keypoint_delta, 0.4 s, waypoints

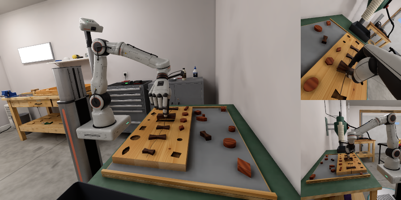R 57 285 788, 0 100 -5, -29 -5 -96, 3, tips 22 49 176, 23 84 177, 9 64 90, -15 60 80, -31 60 72. Base. Camera 369, -3 25 97, 99 10 0

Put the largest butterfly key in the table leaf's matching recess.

R494513501496500497498500506t501510497i502491498m500499501r500500500l501499500 B500500500
